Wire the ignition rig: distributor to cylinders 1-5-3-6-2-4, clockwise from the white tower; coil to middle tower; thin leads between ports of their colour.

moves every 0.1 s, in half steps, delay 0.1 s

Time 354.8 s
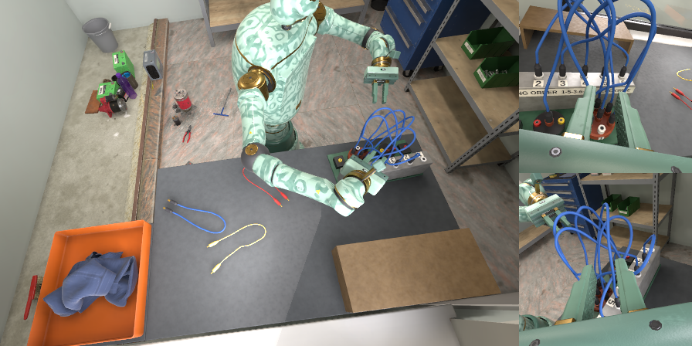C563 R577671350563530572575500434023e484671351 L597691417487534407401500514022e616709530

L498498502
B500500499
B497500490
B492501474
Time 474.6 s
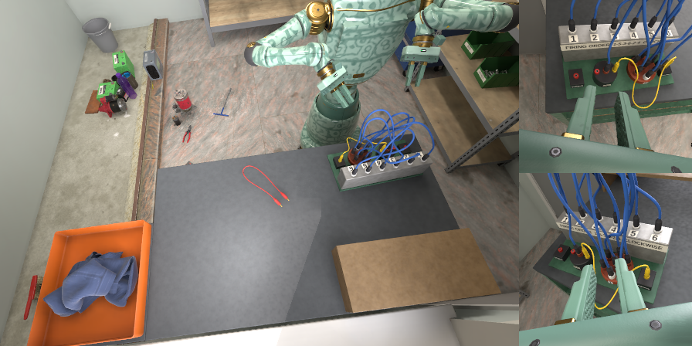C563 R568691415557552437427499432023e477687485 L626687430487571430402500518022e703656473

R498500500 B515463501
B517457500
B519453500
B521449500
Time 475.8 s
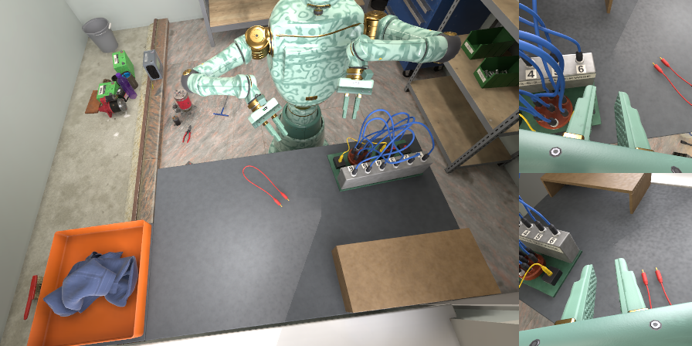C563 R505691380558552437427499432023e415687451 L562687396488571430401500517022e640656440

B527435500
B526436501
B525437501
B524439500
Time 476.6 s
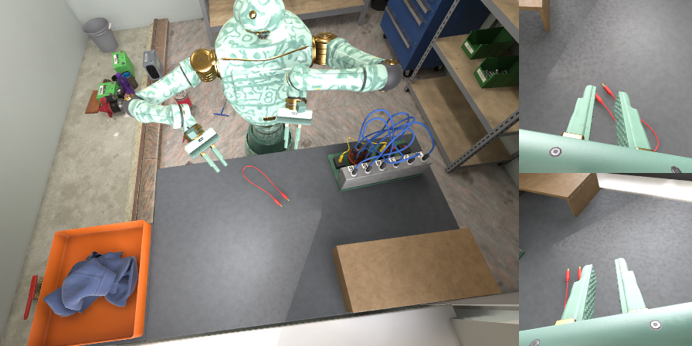C563 R453691352558552437427499432023e363687423 L510687367488571430401500517022e589656412

B517459500
B514464500
B512469500
B510475500
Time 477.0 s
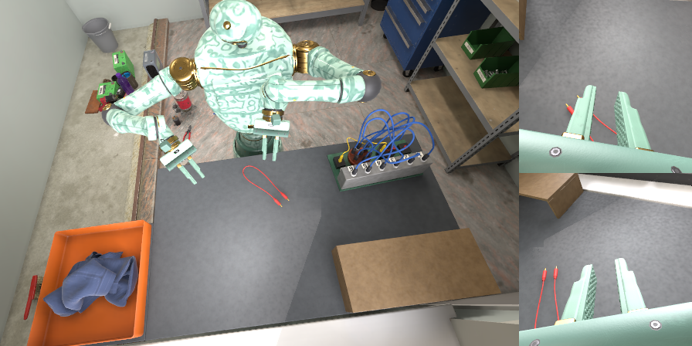C563 R435691342558552437427499432023e345687413 L492687358488571430401500517022e571656402

B508481500
B506486500
B503492500
hold
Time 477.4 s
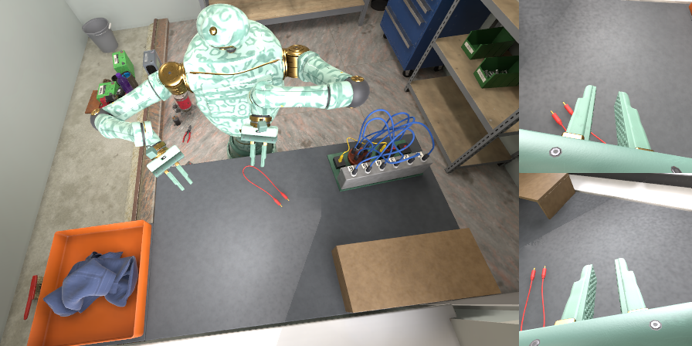C563 R426691337558552437427499432023e336687408 L484687353488571430401500517022e562656398

hold
hold
hold
hold
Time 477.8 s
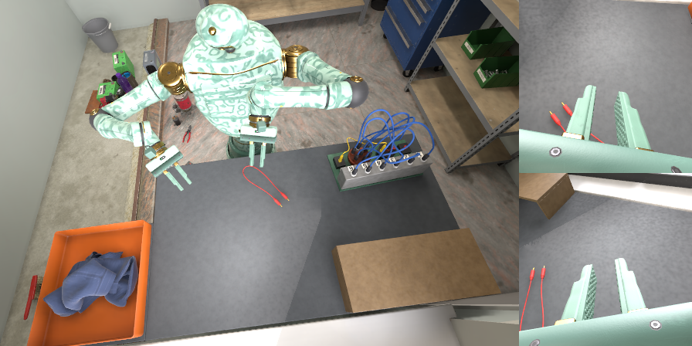C563 R426690337558552437427499432023e336687408 L484687353488571430401500517022e562656397

hold
hold
hold
hold
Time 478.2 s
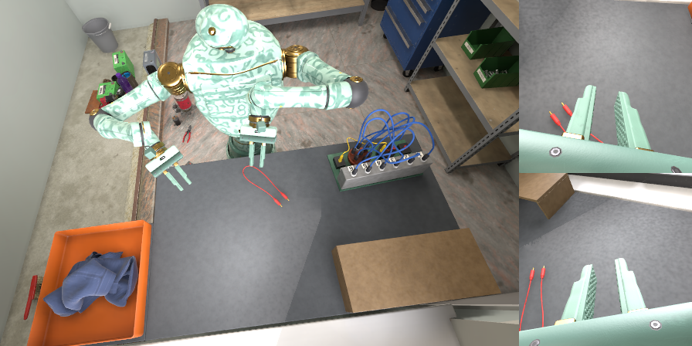C563 R426691337558552437427499432023e336687408 L483687353488571430401500517022e562656397

R512500502503490505506 L509500506504508499506
R526500502508478510500 L520500512508516499500
R540500503512466512500 L531500518511522498500
R548502506513458517500 L537502521515528496500
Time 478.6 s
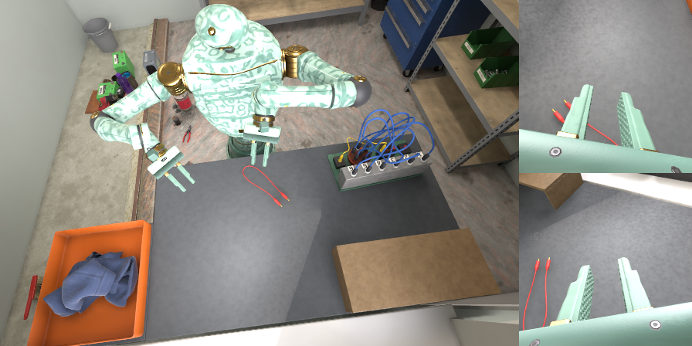C563 R430691338562557447435499424029e338687404 L486687355483574435403500525028e565658399

R554502507514452523500 L541502523517532495500
R557504508514448525500 L542502526517536493500
R557504508510446526500 L544504526518536491500
R556506508507446528500 L542504526518536491500
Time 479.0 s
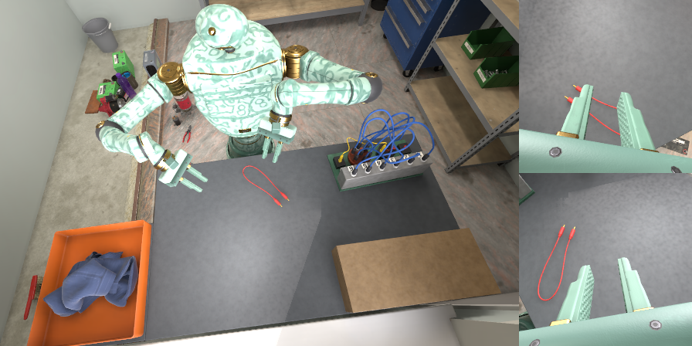C563 R442692339565572478469499405029e349684391 L495688360473582450413500548028e576662407

R554506507503446527500 L542506526516536489500
R554508507501446527500 L543508524515536486500
R554510507497446528500 L541508523515538486500
R552512507495448528500 L539510523515538484500
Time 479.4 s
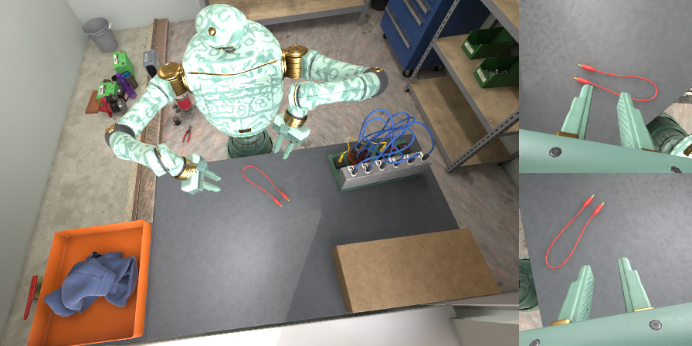C563 R454693341552585505510500401029e367675378 L505690365470590469429500571028e582663413

R550512507491448527500 L539512523513536484500
R550514507489446527500 L537514521511536484500
R549514509487446526500 L537514521509536481500
R548516506484446524500 L535516520509536481500
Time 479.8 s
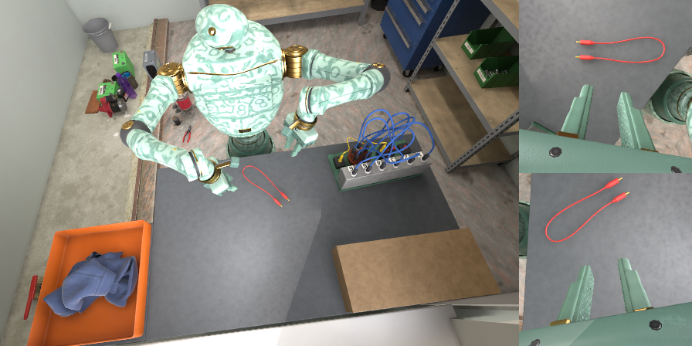C563 R465697342528595516549500413029e388664372 L513693369475596486452500588028e584662416

R546518506482446521500 L533518520507536481500
R546522506480446519500 L533520520505538481500
R545524508477446516500 L533522520505538481500
R543524508475446514500 L533524518504536478500
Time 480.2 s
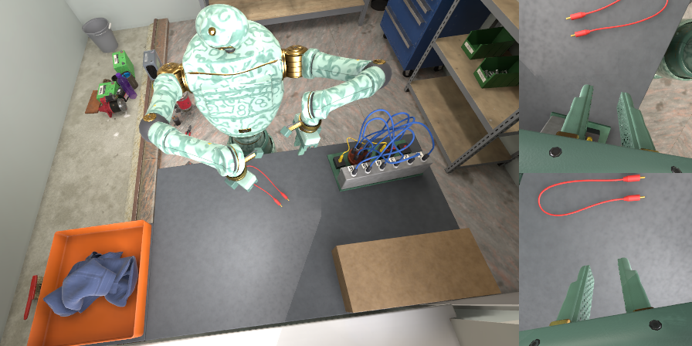C563 R476702343507599509580500440029e407658373 L521697374486599497478500598028e585659418

R541528507476446512500 L531526518502536478500
R542532505474446510500 L529528517499536480500
R540534505472446507500 L528532515499536480500
R539536507473446503500 L526534515499536480500
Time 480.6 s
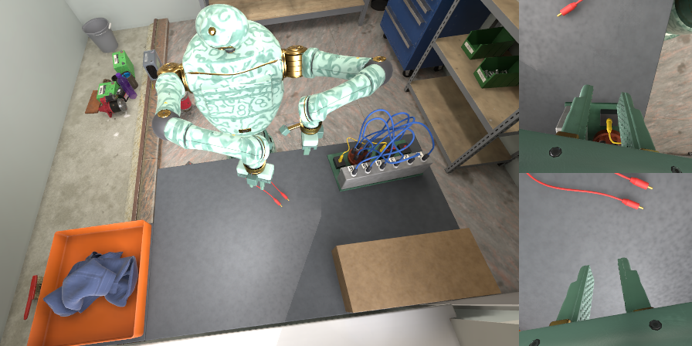C563 R485709344498599490598500478029e417656374 L528703377502600500506500600028e585658419

R535542506471446501500 L524538514497536481500
R535548506472446497500e492532490 L524542514495538481500
R533552508472446495500 L524548512493536481500
R532560505473446493500 L523554510491536480500
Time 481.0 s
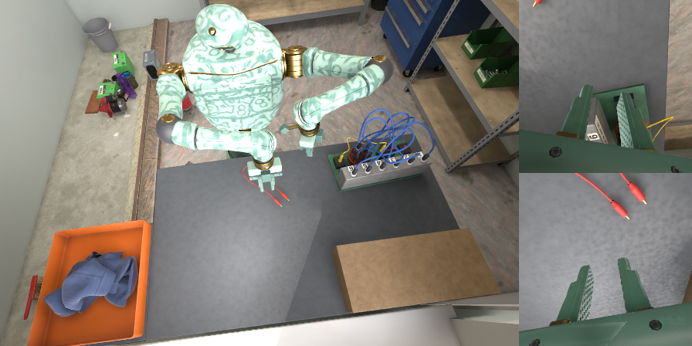C563 R493719345506595470598500520029e418660373 L534713380516599494534500594028e586658421

R528572505475446490500 L518566511491536482500
R523582506478450488500 L516574511491534484500
R517582505484462489500 L511574508492526486500
R511576504490474490500 L507566505495516491500
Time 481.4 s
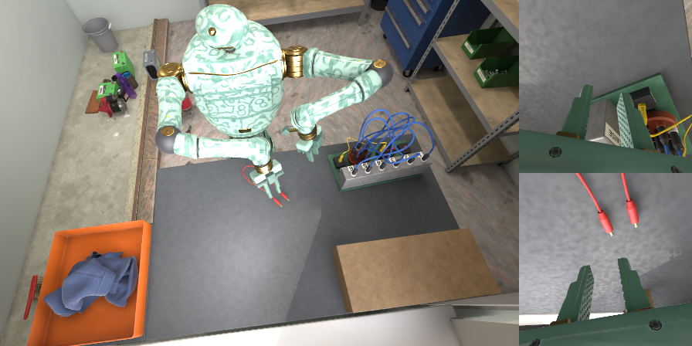C563 R499735346527587459583501555029e414671371 L538728382526595482557500582028e588663422

R504560503495488495500 L504552503496508497500
R500542502 L502536502
R500520502500500500500 L502518502500500500500
hold
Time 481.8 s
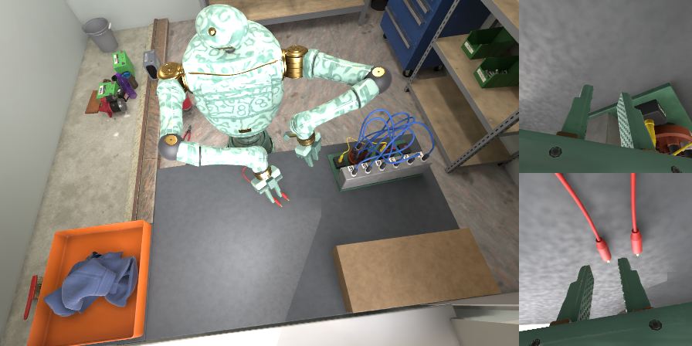C563 R500747347533585458578500562029e412681370 L539738382527594479562500579028e589668421

hold
hold
R500500500
R500504498500498500500
R502508498
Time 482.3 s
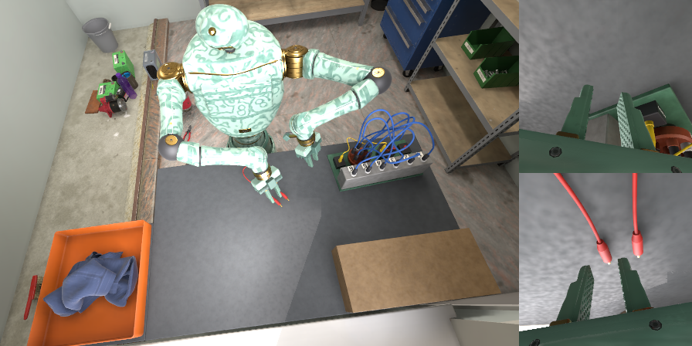C563 R500747347533585458578500562029e412681370 L539739382527594479562500579028e589668421

R502508498500498500500
R502508500500496500500e496514501
R500508500
R500508498500498500500
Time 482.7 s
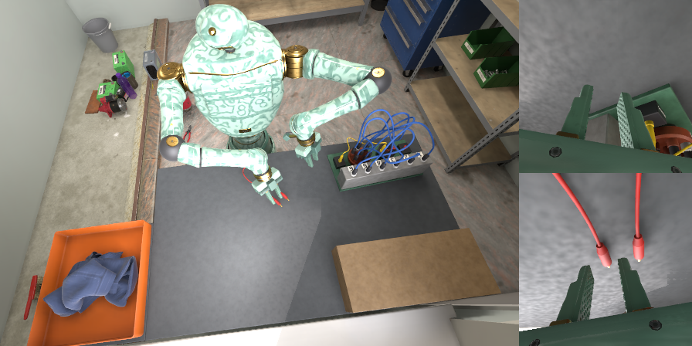C563 R501749346534585459577500564029e412683370 L539738382527594479562500579028e589668421

R502510498500496500500
R502510498
R500508500
R500508502
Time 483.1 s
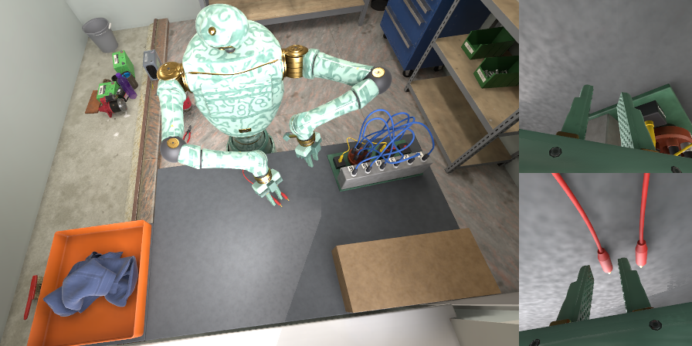C563 R501752345534585460575500566029e412685371 L539739382527594479562500579028e589668421

R500510502
R500510500
R500508500
R500508500
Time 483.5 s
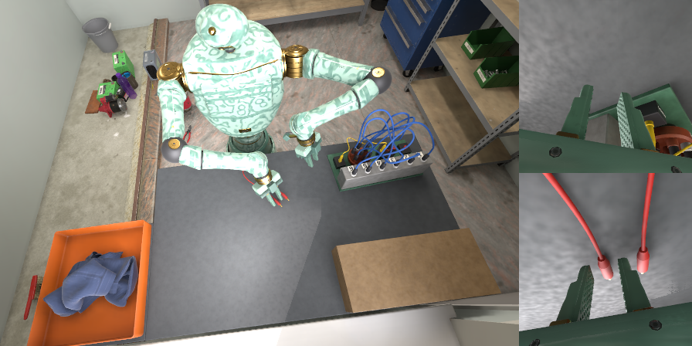C563 R501754346535585460575500566029e412686371 L539739382527594479562500579028e589668421

R500498502
hold
hold
hold
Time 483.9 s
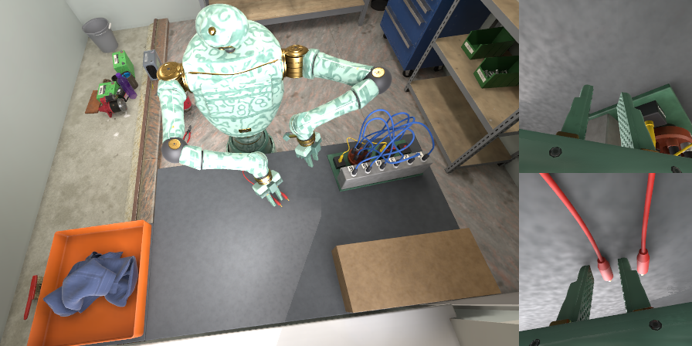C563 R501754346535585460575500566029e412687371 L539739382527594479562500579028e589668421

hold
hold
R500500500500500500472
hold
hold
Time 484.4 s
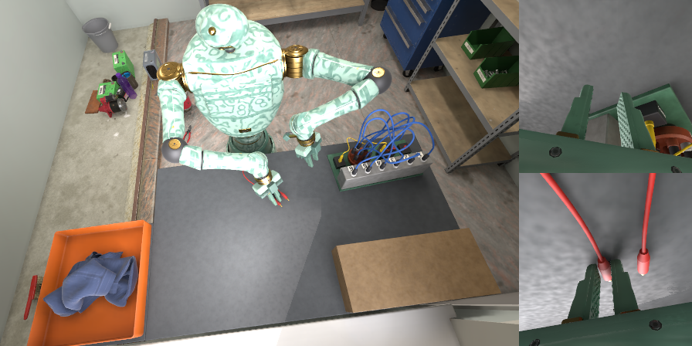C563 R501754346535585460575500566011e412687371 L539738382527594479562500579028e589668421

hold
R498498500
R496482499
R492462499
R477444494500502500500
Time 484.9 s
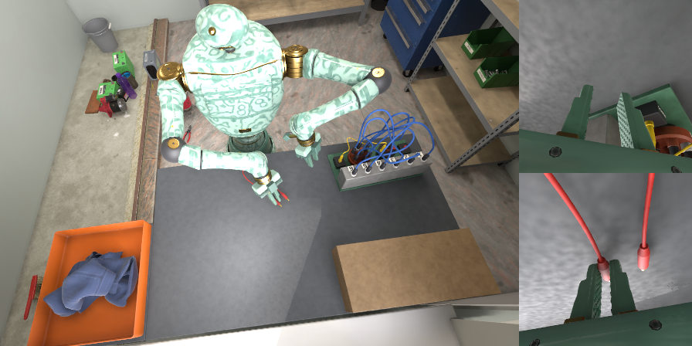C563 R501751345535585460575500566011e412686371 L539739382527594479562500579028e589668421

R460432487500506498500 L498498500
R442428482500510498500 L484500487500502500500
R429428478500514500500 L469500470500504500500
R417434473502516500500 L457500458500506500500
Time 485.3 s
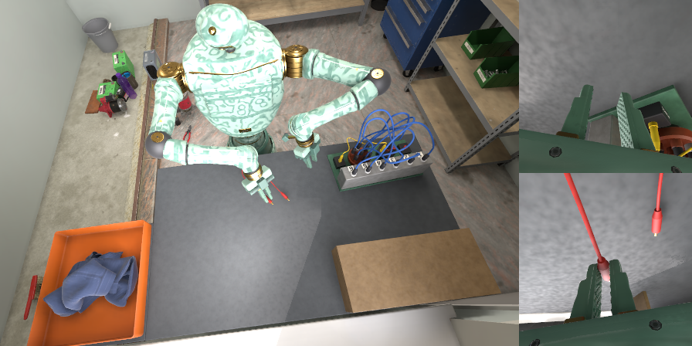C563 R491737342533584458579500561011e403676370 L537739380527594479562500578028e588668419

R413440473500516500500 L449502453500506500500
R409450472500516502500 L446506448500508500500
R404458471500516502500e424480519 L444508446498508500500
R400470468500516500500 L441510443498508500500
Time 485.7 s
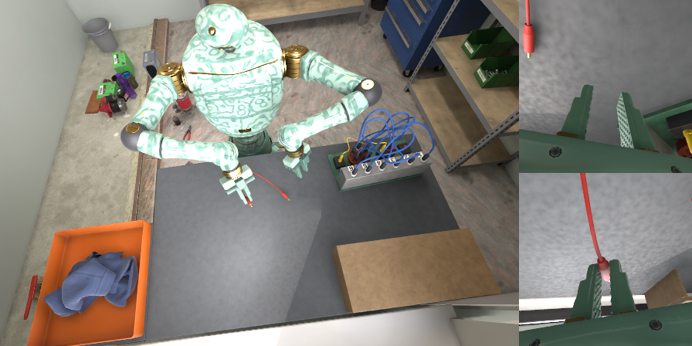C563 R471725336528585454586500552011e387667372 L525740369526594478566499575028e578668407

R400480468502518500500 L438514438500510502500
R425488477502514500500 L443520443500510502500
R461496489500508500500 L451522453498508500500
R488500498 L467524468
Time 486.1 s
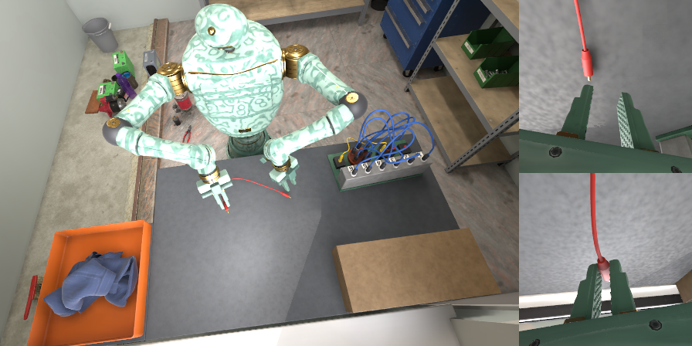C563 R453721330523585452591499542011e372665377 L512743356524594476571499570028e565670396

R498498500 L481522480498502502500
R500498500 L492514490
L498504498500502500500
hold
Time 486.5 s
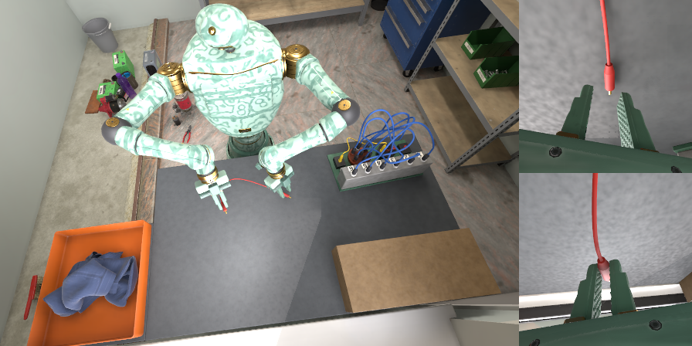C563 R452721330522585452591499541011e371665378 L508747352524594475572500569028e559674393

hold
L500500500498500500505
L500502502
L499506504
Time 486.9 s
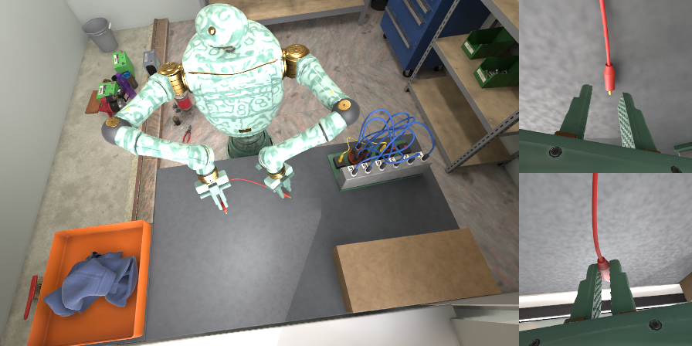C563 R452721330522585452591499541011e371665378 L508748352524594475573500569033e559674392

L502510502
L502510502
L500508502
L500508502
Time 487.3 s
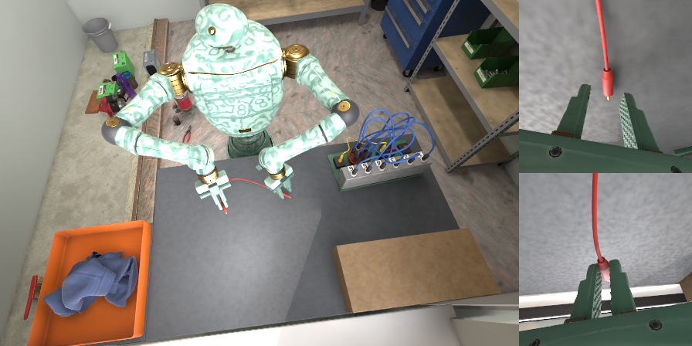C563 R452721330522585452591499541011e371665378 L508750353524594475573500569033e559675392

L500508502
L500508502
L500510502
L500510502
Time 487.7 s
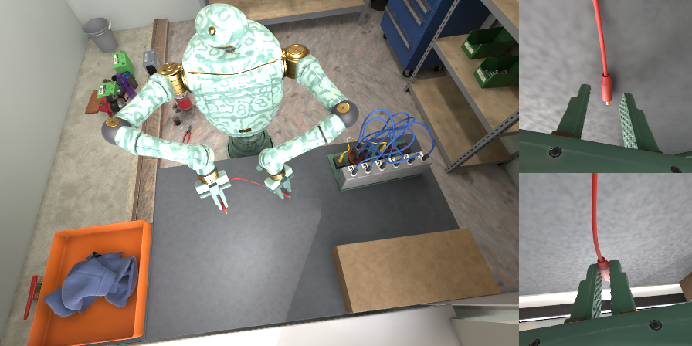C563 R452721330522585452591499541011e371665378 L508752353524594475573500569033e559677392

L500510502
L500508502
L500508502
L500510500
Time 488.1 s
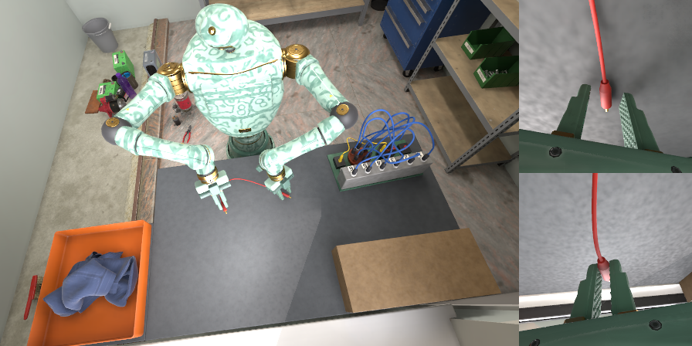C563 R452721330522585452591499541011e371665378 L508754353524594475573500569033e559678392

L500510500
L500500500
hold
hold
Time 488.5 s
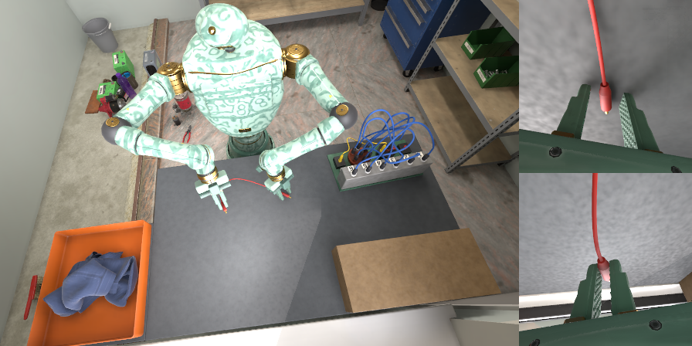C563 R452721330522585452591499541011e371665378 L508755353524594475573500569033e558678392

hold
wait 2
L500500500500500500467
hold
hold
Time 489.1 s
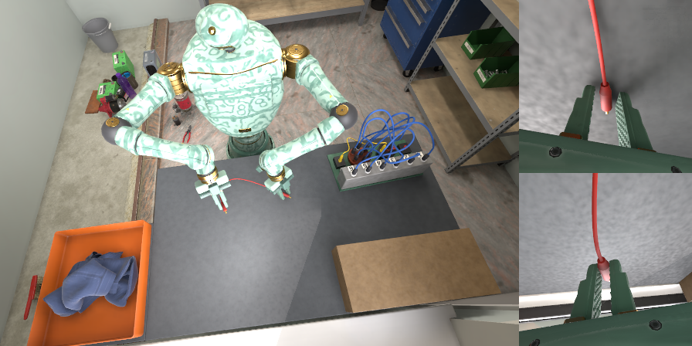C563 R452721330522585452591499541011e371665378 L508755353524594475573500569012e558678392

hold
R500498500 L502496502
R500486500 L502478500
R502470502 L500452498500500502500
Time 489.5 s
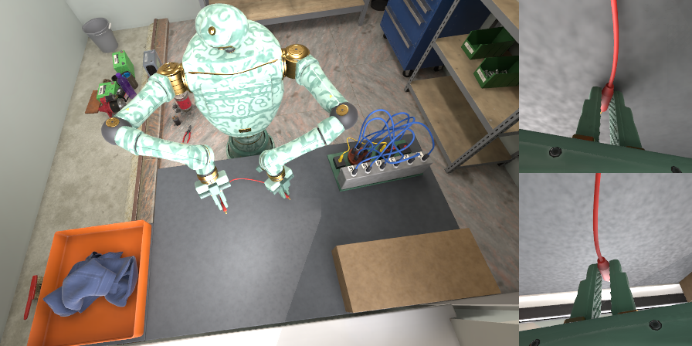C563 R452721330522585452591499541011e371665378 L508754353524594475573500569011e558678392

R505454505506508503500 L502426498505494507500
R510442504515518507500 L507406495510488512500
R515434505525530508500 L512392490517482517500
R519430507531538509500 L515384486522478524500
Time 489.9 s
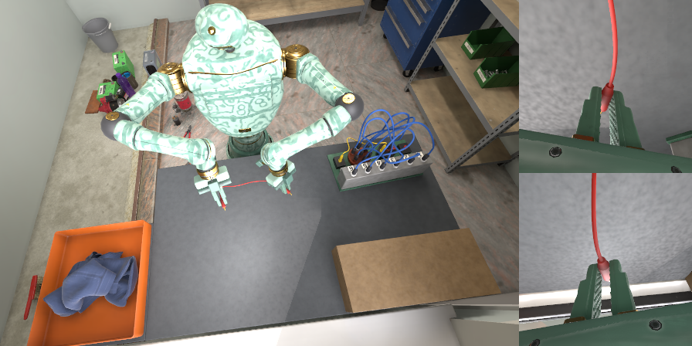C563 R453710330515589457595499532011e374659377 L510737352519596481568501573011e562670394

R521432510535544508500 L515388484523474528500
R523436510536548504500 L515394482521472530500
R527442511536550500500 L517404483519470532500
R529446511535550496500 L517412483517470531500
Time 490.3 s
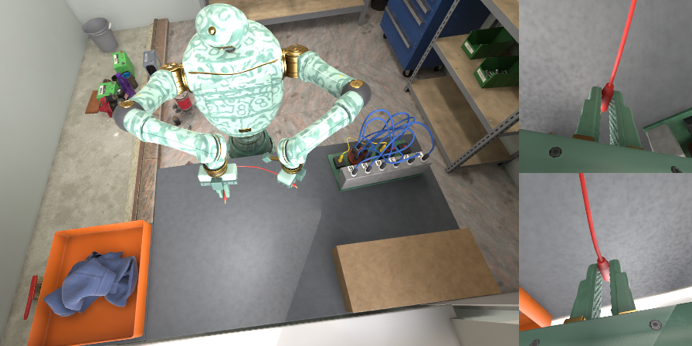C563 R458695332500598480600499498011e391648377 L513712348499600500552501585011e565660398

R529452509534550494500 L518420481515470531500
R529456509532552491500 L518426481513468531500
R531460509530552489500 L518434481511468532500
R533462508527554486500 L518438481509468532500
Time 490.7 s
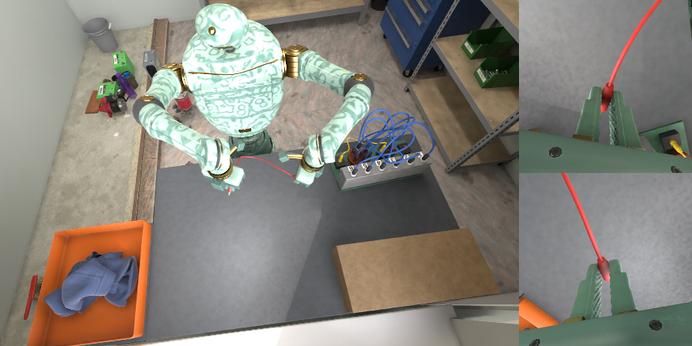C563 R465685335503600506591500460011e407644378 L517695344474596508530500595011e567657401

R535466508523554484500 L518444481505468529500
R535468508521554481500 L517448483503466527500
R535472506518556481500 L517454483502466525500
R537476506514558480500 L516458480500466524500
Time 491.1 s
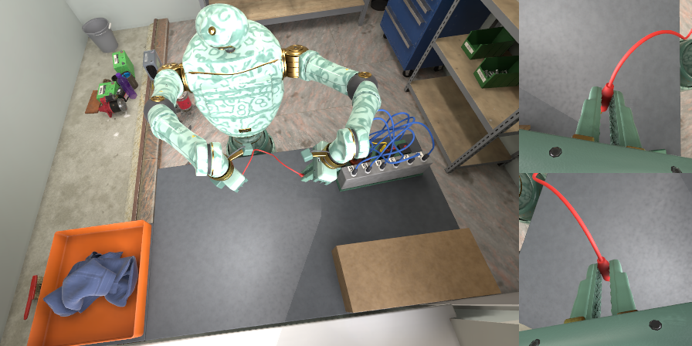C563 R473678336521596519567500426011e415645378 L521683340451587502505500600011e570657403

R539478507512558480500 L516464480498466524500
R542478505510558479500 L518466481496466522500
R544480504505558481500 L517470483497464520500
R544484504503560482500 L517474485495464517500
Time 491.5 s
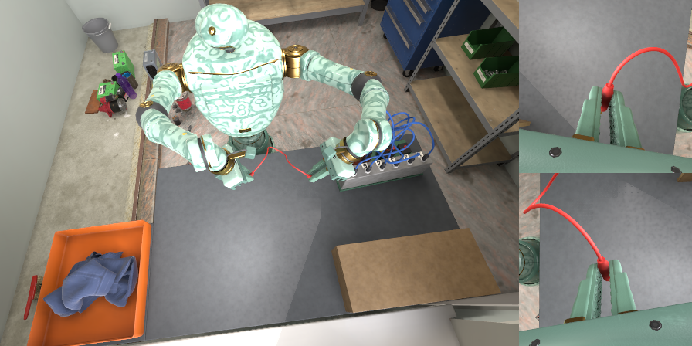C563 R484673338545589511524500403011e406649375 L525674334438577484475500597011e577661408

R544486504501562484500e469520493 L517480485496464513500
R546488504498562486500 L517484483496464511500
R546490502498562487500 L517486483494464509500
R546492502497560491500 L519490485495464507500
